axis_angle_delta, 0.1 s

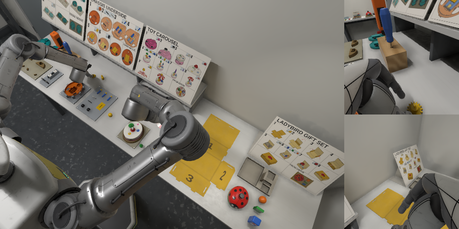R 604 -199 1144, 48 12 -87, 30 -95 3, 12, tips 15 31 134, 16 71 136, 7 47 80, -11 44 71. L 669 516 851, 46 -4 -88, -8 -100 0, 14, tips 15 -29 134, 17 -72 136, 7 -47 80, -11 -44 71. Base. Camera 201 -449 2015, 41 24 -88, 57 -82 4

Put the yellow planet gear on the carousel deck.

right position: 0.0 0.0 0.0; gripper: 1.2; thumb: 0.0 -0.1 0.0; index: 0.0 -0.1 0.0; middle: 0.0 0.0 0.0; ring: 0.0 0.0 -0.1
left position: 0.5 0.2 -0.8; thumb: 0.0 0.0 0.0; index: 0.0 -0.1 0.0; middle: 0.0 0.0 0.0; ring: 0.0 0.0 0.0
base: 0.0 0.0 0.0
